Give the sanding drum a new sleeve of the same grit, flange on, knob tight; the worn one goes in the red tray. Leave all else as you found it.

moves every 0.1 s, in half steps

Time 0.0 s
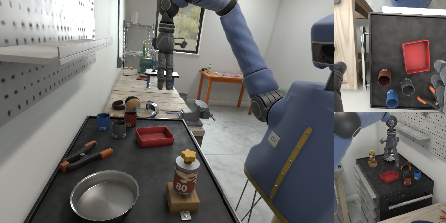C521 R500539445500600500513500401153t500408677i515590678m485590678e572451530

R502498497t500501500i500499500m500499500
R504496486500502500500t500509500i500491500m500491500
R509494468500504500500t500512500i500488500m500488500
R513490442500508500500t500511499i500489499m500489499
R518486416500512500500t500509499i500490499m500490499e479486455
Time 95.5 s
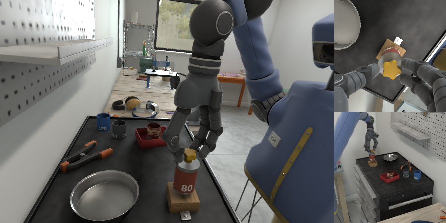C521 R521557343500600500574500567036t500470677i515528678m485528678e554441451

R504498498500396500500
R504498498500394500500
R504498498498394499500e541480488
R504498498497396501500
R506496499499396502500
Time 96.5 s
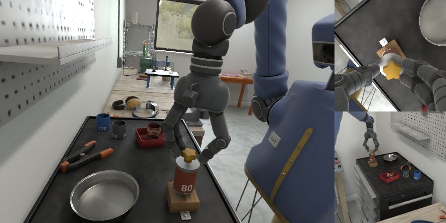C521 R522558343500600501408500540037t500470677i515528678m485528678e579430441

R504498500498392499500
R503496499499424502500
R503498499499468502500
hold
hold
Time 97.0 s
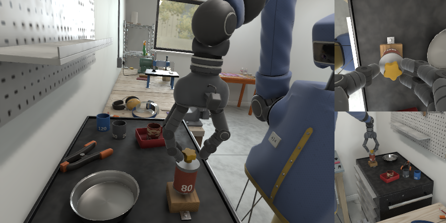C521 R522557344500600500400500496037t500470677i515528678m485528678e586428437

R501498498500504500500t500502500i500499500m500499500e485504505
R502498497500506500500t500510500i500490500m500490500e477506509
R502498497500506500500t500512500i500488500m500488500e475508510
R502498497500508500500t500502500i500499500m500499500e475508510
R504498498500518500500t500505497i500497498m500496498e464510515
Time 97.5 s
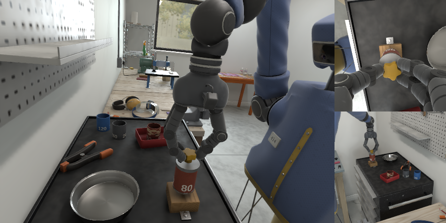C521 R521557344500600500400500502025t500476677i515522678m485524679e582429440

R504500498502532501500t500511495i500494497m500492496e451514521
R501500498502562501500t500515494i500489496m500488496
R502498497501590498500m500488496
R502498497501604498500t500515494i500489496m500487496
R501498498500606500500
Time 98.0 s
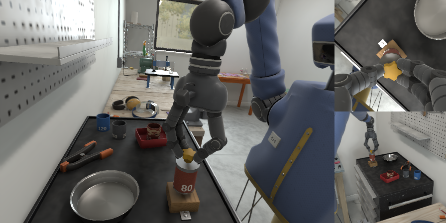C521 R521557343501600500420501560020t500479676i515521677m485522677e569434446

R501498498502604501500e456520513
R503498499503604499500i500489497
R503498499501604498500
R503498499500604500500e455524511
R503498499502608501500
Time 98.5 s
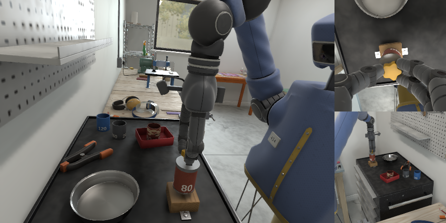C521 R520557343500600499504501600020t500478676i515520677m485521677e557440451

R504500498503608499500
R504500498501604498500e458528506
R503500499500604500500
R506500499502602501500
R504500498501604498500e460528503
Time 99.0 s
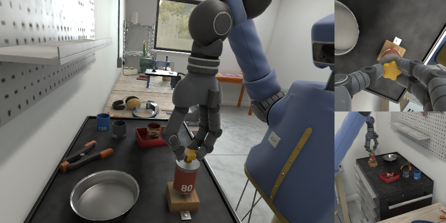C521 R520557344500600500585500552020t500478676i515520677m485521677e546447453

R504500498501600498500
R504500498500592500500
R504500498500586500500e479516499
R504500498501588498500
R505500496501594498500e477520499
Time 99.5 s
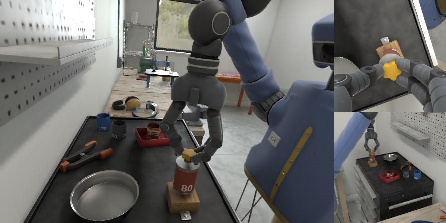C521 R520557344500600500592500460020t500478676i515520677m485521677e538452455

R505500496500600500500
R505500496502602501500
R505500496500602500500e468528498
R505500496500600500500
R504500498500600500500e472526499
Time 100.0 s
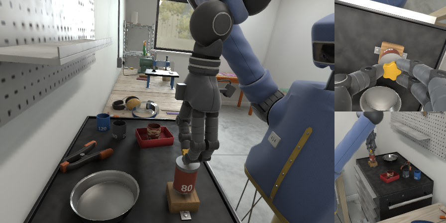C521 R521557345500600500522500402020t500478676i515520677m485521677e531458455

R503500495501600498500
R503500495500598500500e475526498
R502500497500566500500
R502500497500528500500
hold
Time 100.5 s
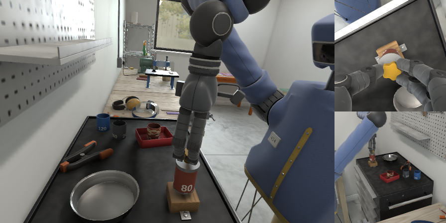C521 R521557345500600500464500407020t500478676i515520677m485521677e526463455

hold
R502500497500496500500t500514495i500492497m500490497e508492498
R500500496500494500500t500506498i500496499m500496499e515484498
R502500497500492500500t500499500i500501500m500501500
R502500497500490500500t500498500i500502500m500502500
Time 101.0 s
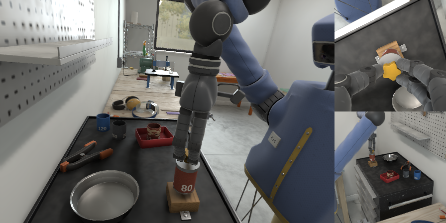C521 R521557345501600500467500406023t500476676i515521677m485522678e529461455

R501500498499480502500t500497500i500503500m500503500
R501500498499466502500t500497500i500504500m500504500
R501498498500440500500t500495500i500506500m500505500
R502498497500412500500i500506500m500505500e524478496
R502498497499400502500
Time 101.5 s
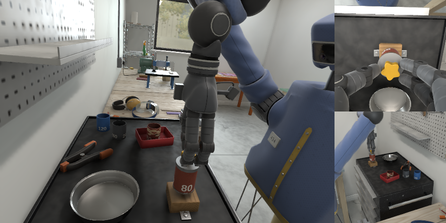C521 R521558344501600500520500402035t500470676i515527677m485528678e532458455

R502498497499400502500i500502501
R501496498500398500500e529474495
R499498497500398500500
R501498498499400502500
R501498498499400502500t500500501e532474494
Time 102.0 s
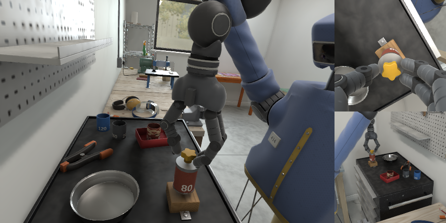C521 R520558344501600500591499459037t500470676i515529678m485529678e539451454

R502496497499400502500
R503498495500400500500
R502498497500398500500e535476489
R502498497499396502500
R504496498499396502500
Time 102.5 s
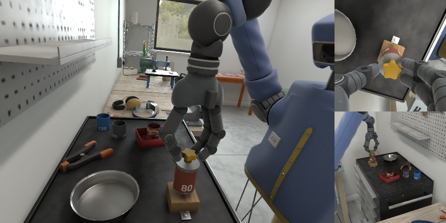C521 R520558344500600500587500550037t500470677i515529678m485529678e550444452

R504498498500394500500e541476488
R504498498500394500500
R505498496499394502500
R504498498497396501500e541478488
R503498499498396499500
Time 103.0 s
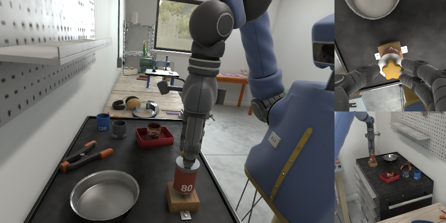C521 R521558343500600500506500600037t500470677i515529678m485529678e561437448

R506496499500394500500
R506498499499394502500
R504498498499392502500e545482481
R503496499500394500500
R504498500500396500500
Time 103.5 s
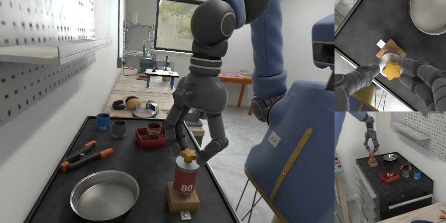C521 R521558344500600501420500560037t500470677i515529678m485529678e574432443

R503498499498396499500e542486479
R503498499498394499500
R503498499499410502500
R503498499499450502500
hold
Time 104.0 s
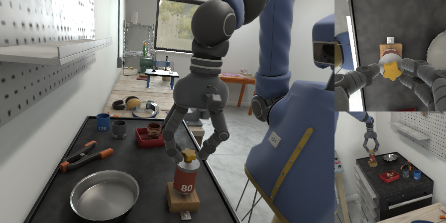C521 R521558344500600500400500493037t500470677i515529678m485529678e585429438

hold
hold
R504498498500504500500t500508500i500493500m500494501
R504498498500506500500t500512500i500488500m500489501e481504507
R504498498500506500500t500508500m500489501e474508512
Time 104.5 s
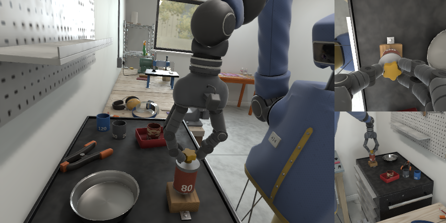C521 R521558344500600500400500496023t500477677i515522679m485523679e583429439

R501498498500508500500t500506500i500494500m500494500e471508512
R501500498500518500500t500505498i500497498m500496498e461512516
R504500498502532501500t500513495i500493496m500492496e451516521
R503500499502562501500t500518492i500488495m500487495
R501500498501592498500t500519492i500486495m500486495
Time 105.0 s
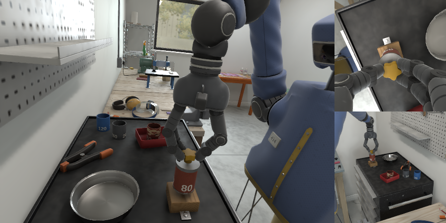C521 R521558344500600500405500532020t500479677i515521678m485522678e573432444

R501498498501604498500i500486495m500486495
R501498498502604501500e455520511
R501498498502606501500
R501498498500606500500e454522513
R501500498500606500500
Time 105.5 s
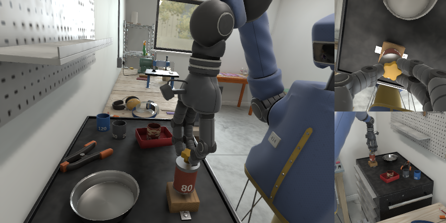C521 R521558343500600500474500597020t500479677i515520678m485521678e560438449

R503500499501606498500
R503500499501606498500e456528510
R503500499503606499500
R504500500502604501500
R504500500500602500500
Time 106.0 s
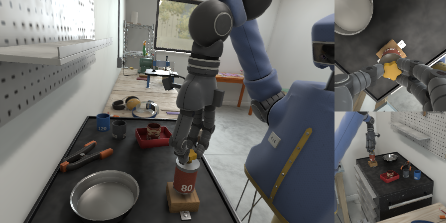C521 R520558344500600500566500575020t500478677i515520678m485521678e549445453

R504500500501600498500e461526506
R504500500501600498500
R506500499503600499500
R504500500501594498500e477520499
R506500499501588498500e487512499
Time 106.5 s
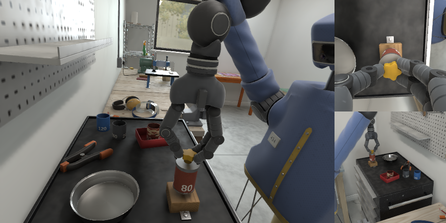C521 R520558344500600500600500495020t500479677i515520678m485521678e540451455

R506500499500590500500
R506500499500596500500
R506500499501600498500e469526500
R506500499501600498500
R507500497502600501500
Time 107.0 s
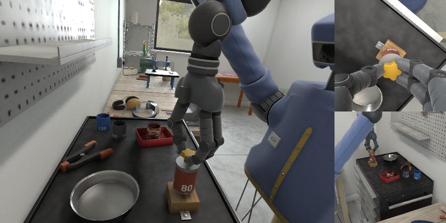C521 R520558345500600500558500418020t500479677i515520678m485521678e533456455

R505500496500600500500e471528498
R505500496501596498500
R504500498501596498500e475526498
R505500496500598500500
R504500498500576500500
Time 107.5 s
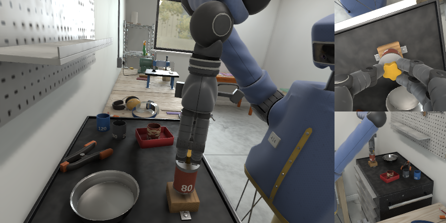C521 R521558345500600500472500404020t500479677i515520678m485521678e527463455

R502500497500536500500
hold
hold
R502500497500496500500t500514495i500490497m500490497e510488499
R502500497500494500500t500505498i500497499m500496499e519480500
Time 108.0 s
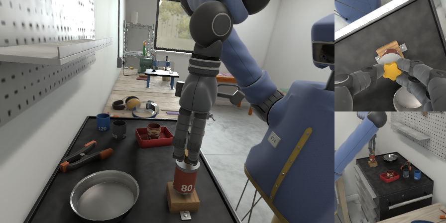C521 R521558345500600500465500406020t500478677i515520678m485521678e526464455

R502500497500492500500t500499500i500501500m500501500e519480500
R502500497500490500500t500498500i500502500m500502500e514486500
R501500498500482500500t500497500i500503500m500504500e500500500
R501500498500468500500t500496500i500504500m500505500
R501498498499440502500t500493500i500507500m500507500
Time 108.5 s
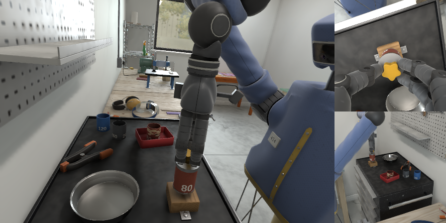C521 R521558345501600500485500401029t500473677i515524678m485526678e529461455

R503498499499414502500m500505500
R504496498500402500500t500497500i500504500m500502500e523478498
R501498498500400500500
R500498496499400502500
R499498497499400502500e528476497
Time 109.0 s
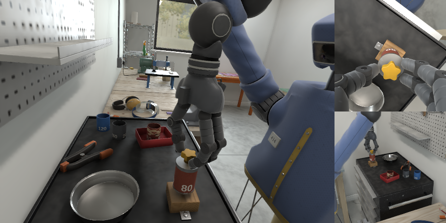C521 R521558344500600500569500427038t500469677i515529678m485529678e535455455

R501498498500400500500
R502496497500400500500e532474494
R502498497500400500500
R502498497499400502500
R502498497499400502500e533476493
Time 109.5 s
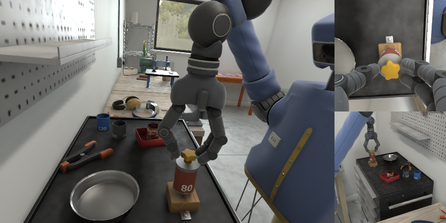C521 R520558344500600500599500512038t500469677i515529678m485529678e544448453

R502498497499398502500
R505496496500398500500e537474490
R504498498500398500500
R504498498499396502500e540476490
R504498498497396501500
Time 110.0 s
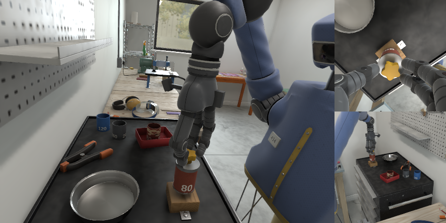C521 R521558344500600500547500588038t500469677i515529678m485529678e555441450

R504496498498396499500e542478486
R504498498500394500500
R504498498499394502500
R504498498499396502500
R503496499500396500500e542480482
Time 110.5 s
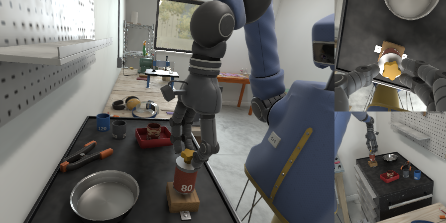C521 R521558344500600500453500588038t500469677i515529678m485529678e567435446

R504498500500394500500
R506498499498392499500
R503498499498392499500e547486478
R502498501499390502500
R503498499499414502500
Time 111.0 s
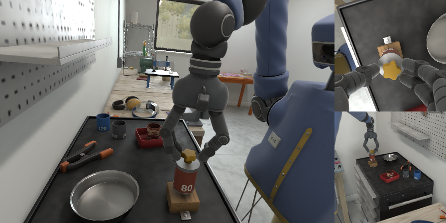C521 R521558344500600500401500517038t500469677i515529678m485529678e580430440

R504496498500458500500
hold
hold
hold
R503498499500504500500t500509500i500492500m500491500e486502507
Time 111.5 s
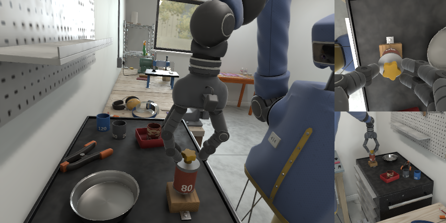C521 R521558344500600500400500499037t500469677i515529678m485529678e582429439

R503498499500506500500t500513500i500488500m500488500e478504512
R503500499500506500500t500508500i500492500m500493500
R504500498500508500500t500505498i500497499m500496499
R504498498500518500500t500510495i500493497m500493496
R502498497500534500500t500516492i500488495m500487494
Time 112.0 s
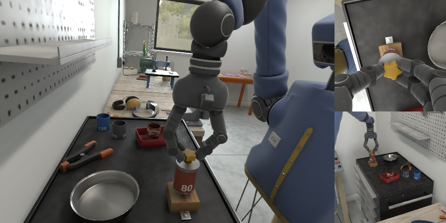C521 R521558344501600500401501511021t500478676i515522678m485521678e579430441

R502498497500564500500t500516493
R502498497500592500500t500517494i500487496m500486496
R502498497502604501500t500516494
R501498498503608499500
R501498498501606498500e455520514
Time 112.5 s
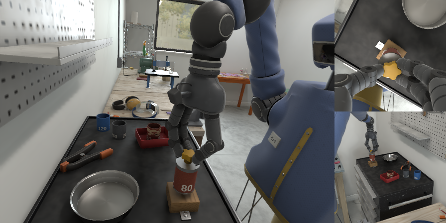C521 R521558344500600500436500577020t500478676i515521678m485520678e568434446

R501498498500604500500
R501498498502604501500
R501498498500604500500
R503498499500604500500
R502498501501606498500e456526510
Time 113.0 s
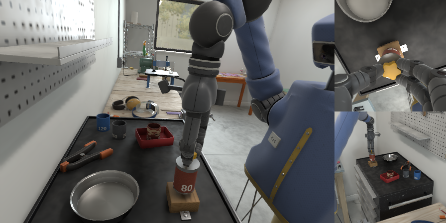C521 R521558344500600499537501593020t500478676i515520678m485520678e556440451

R502500501501606498500
R503500499503606499500
R502500501503604499500e460526503
R503500502500604500500
R503500502500604500500
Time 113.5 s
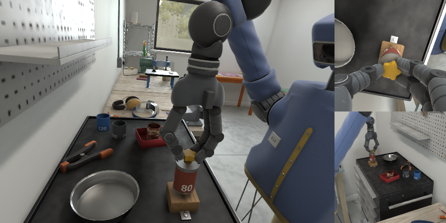C521 R520558344500600499595500530020t500478676i515520678m485520678e545447454

R503500502501600498500e466526502
R504500500503600499500
R506500502503600499500
R506500502501600498500e466530502
R506500502501600498500
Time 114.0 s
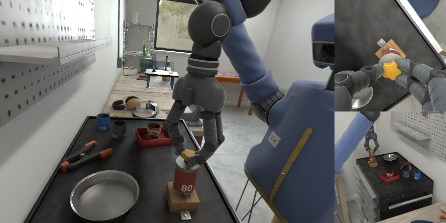C521 R520558344500600500575500434020t500478676i515520678m485520678e536454455

R506500502500600500500e471526501
R507500500500600500500
R507500500501600498500
R507500500501600498500e474526496
R507500500501600498500
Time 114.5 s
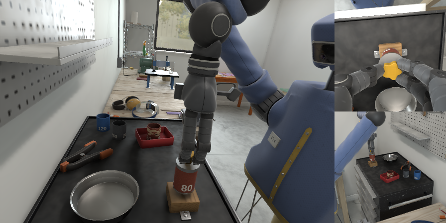C521 R521558345500600499492499400020t500479676i515521678m485521678e528461456

R507500497501580498500
R506500499503542499500
R506500499502512501500
hold
R504500498
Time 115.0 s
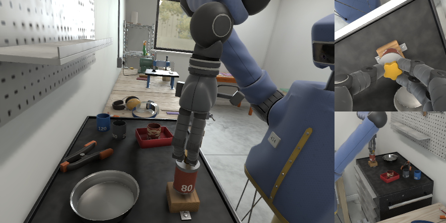C521 R521558345500600500464500407020t500479676i515521678m485521678e526464456

R503498499500500500500
hold
hold
hold
R504500498500496500500t500510497i500491497m500491497e506494494
R505500496501492498500t500502499i500498499m500498499e515486495
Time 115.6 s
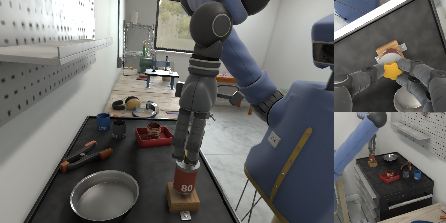C521 R521558345500600499464499407020t500479676i515522678m485521678e526463456

R505500496503490499500t500499500i500501500m500501500e518482495
R505500496502490501500t500498500i500502500m500502500
R504500498500480500500t500497500i500503500m500503500
R502500497500466500500t500495500i500505500m500506500
R501500498500440500500t500493500i500505500m500507500
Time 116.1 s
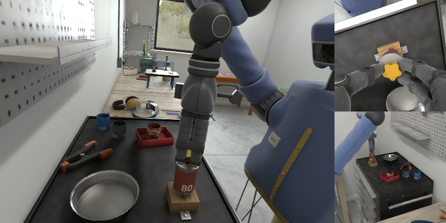C521 R521558345500600500479500402028t500475676i515525678m485525678e529460455

R502498497500414500500t500495500
R502496497499402502500m500502500
R499498497499402502500e524478499
R499498497500400500500
R502498497500400500500e528474497
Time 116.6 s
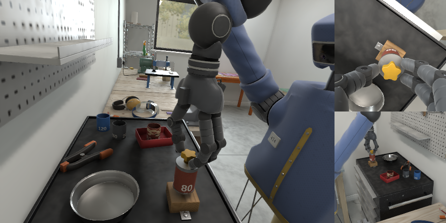C521 R521558344501600500568500427037t500470676i515529678m485530679e535455455

R502498497499400502500
R502496497499398502500
R502498497500400500500e532476494
R502498497500400500500
R502498497499396502500
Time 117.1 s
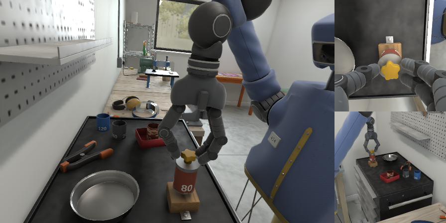C521 R521558344500600500599500513037t500470676i515529678m485530679e544448453

R502498497499396502500e536476492
R502498497500396500500
R505498496500396500500e538474489
R504498498499396502500
R504498498499396502500
